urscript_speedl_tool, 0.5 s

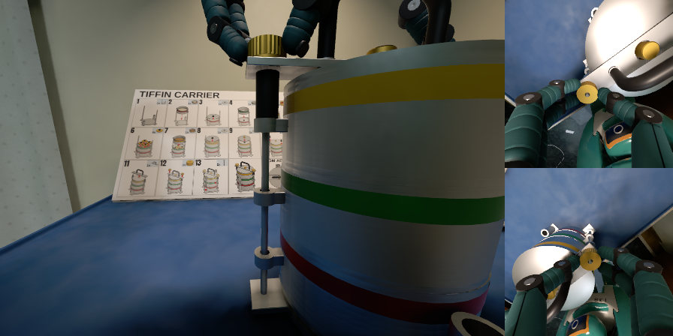R 180 -66 157, -1 100 0, 81 1 -59, 21, tips 0 -19 146, 12 20 147, -12 19 147. L 12 -66 142, 0 100 1, 81 1 -59, 21, tips 0 19 145, 12 -19 146, -12 -19 147. Base. Head 16 11. Camera 152, 0 18 98, 100 0 0

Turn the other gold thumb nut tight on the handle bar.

speedl(in_tool([0.001, 0.000, 0.000, 0.01, -0.01, 1.09]), a=5) # right
rq_move(249) # right
set_thumb([0.000, 0.029, -0.012]) # right
set_index([0.000, -0.019, -0.008]) # right
set_middle([0.000, -0.020, -0.008]) # right
speedl(in_tool([-0.003, 0.000, -0.002, 0.00, -0.01, 1.11]), a=5) # left
rq_move(250) # left
set_thumb([0.000, -0.026, -0.011]) # left
set_index([0.000, 0.015, -0.010]) # left
set_middle([0.000, 0.018, -0.008]) # left
set_base([0.000, 0.000, 0.000])
set_head([0.00, 0.00])
